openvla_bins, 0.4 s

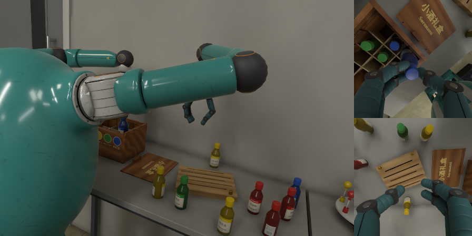R 74 6 929, -12 95 30, -90 -23 36, 28, tips 0 -23 145, 12 22 146, -12 22 147. L -227 -13 1092, -5 99 16, 35 16 -92, 11, tips 0 14 144, 12 -13 146, -12 -15 147. Base. Camera 541, 12 -95 -29

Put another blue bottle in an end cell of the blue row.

128 128 128 128 128 128 58 128 128 128 128 128 128 128 128 128 122 176 142 128 128 128 0 128 128 128 128 128 128 128 129 127 128 128 128
